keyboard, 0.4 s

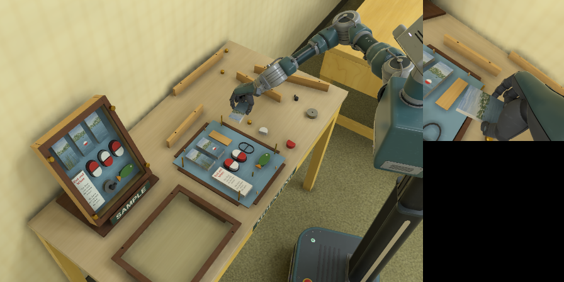R 116 1202 1152, -9 98 -15, -86 0 50, 29, tips 14 16 124, 15 76 125, 6 45 62, -10 43 56, -22 42 51. Base. Camera 1326, 0 77 63, 100 0 0

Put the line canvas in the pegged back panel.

> a24 f2 s18 e26 x15 thumb 2 0 0
